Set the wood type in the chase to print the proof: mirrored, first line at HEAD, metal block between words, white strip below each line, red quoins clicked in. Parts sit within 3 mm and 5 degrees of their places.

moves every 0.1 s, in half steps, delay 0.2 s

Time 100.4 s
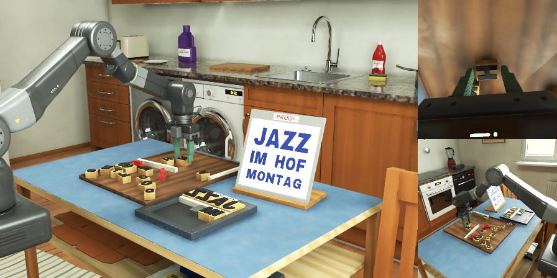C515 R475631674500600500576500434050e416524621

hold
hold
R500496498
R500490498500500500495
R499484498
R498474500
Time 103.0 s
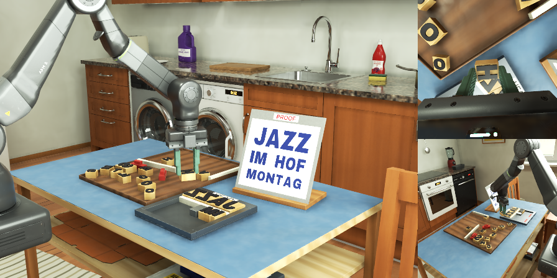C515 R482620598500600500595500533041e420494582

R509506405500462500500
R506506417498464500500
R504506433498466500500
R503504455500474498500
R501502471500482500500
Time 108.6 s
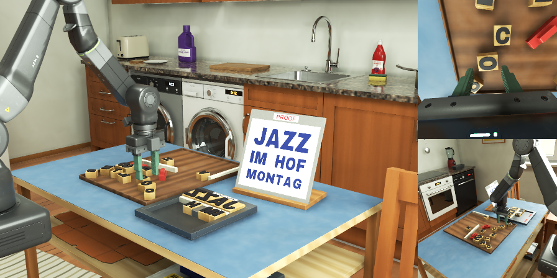C515 R452625609501600500567500575050e406488588

R498498500
hold
hold
hold
R500500498
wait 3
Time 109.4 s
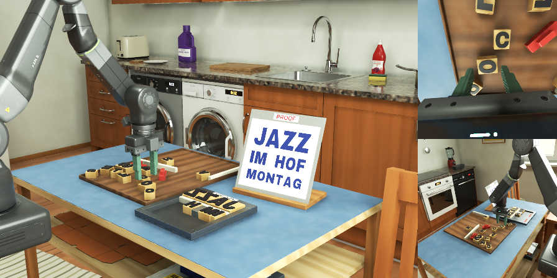C515 R451625610500600500566500575050e405488589

R498510500
R500522500
R500524500
R498520500
R498514500
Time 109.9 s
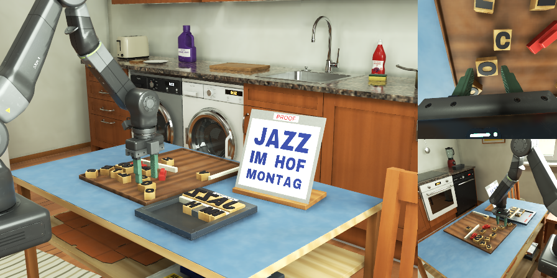C515 R451628611500600500566500575050e407490590

R498510500
hold
hold
R500498500500500500486
hold
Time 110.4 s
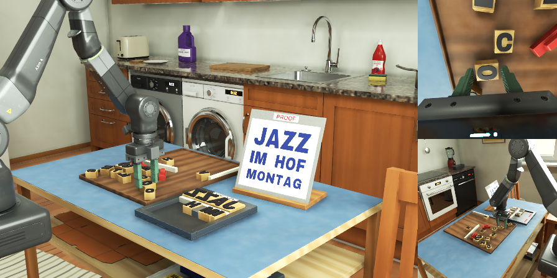C515 R451631611500600500566500575050e409492592

hold
hold
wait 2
R499498498500500500495
R499492498
R498484500
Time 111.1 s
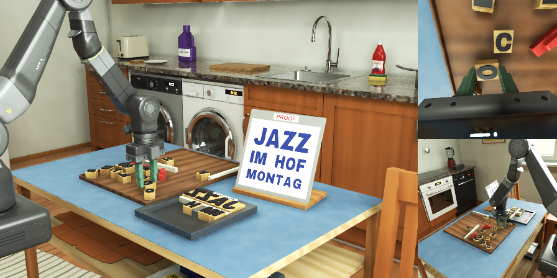C515 R451631611500600500566500575041e409492592

R498474500
R500466498
R504466491
R513472483500502500500
R522478468
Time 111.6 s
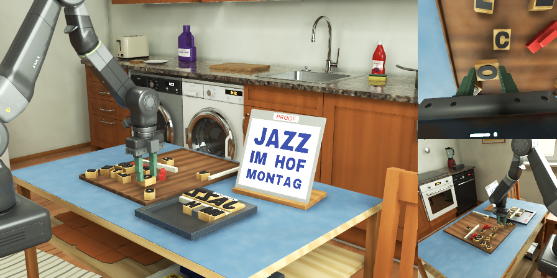C515 R451626611500600500566500575041e406489590

R534480455500502500500
R544482441500502500500
R552484433500504500500
R558490426
R558496424498502500500
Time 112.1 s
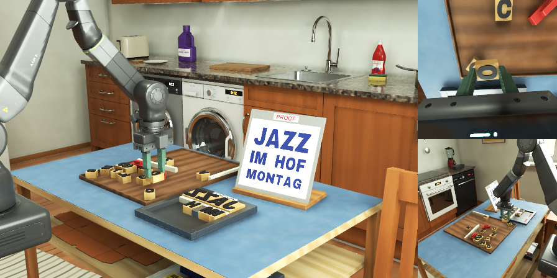C515 R460620599500600501567500574041e408487582

R556504423498502500500
R553508429
R546512439500504498500
R537510452
R525508465
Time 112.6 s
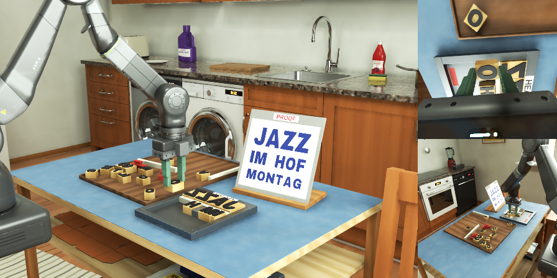C515 R475621580499600500569500572041e418489572

R514504477
R505500489498500500500
hold
hold
hold
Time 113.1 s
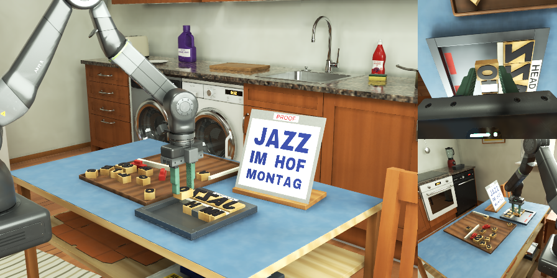C515 R481623573500600500570500571041e423491569

hold
hold
R496498501
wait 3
R498510500
R498520500
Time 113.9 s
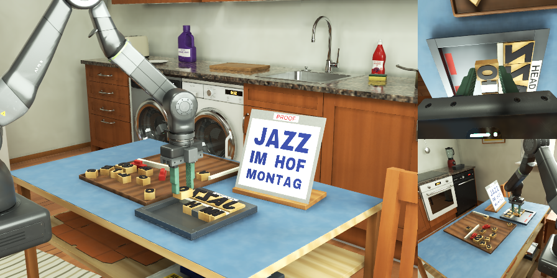C515 R480623573500600500570500571041e423491569

R499526498
R500526498
R500522498
R500516498
R501510496
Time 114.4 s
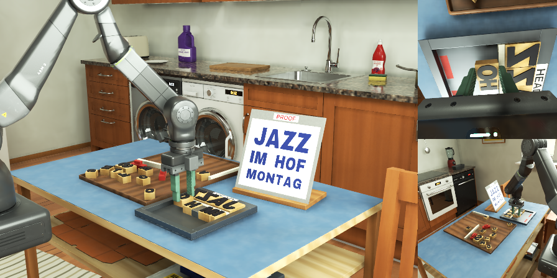C515 R481629573500600500570500571041e426494570

R501506496500500500510
R499502498500500500504
hold
hold
hold
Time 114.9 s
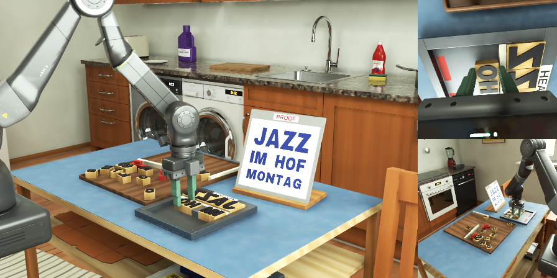C515 R481631572500600500570500571047e428496570

hold
hold
R498498500
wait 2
R498490500
R498482500
R498472500
R497470503500502500500
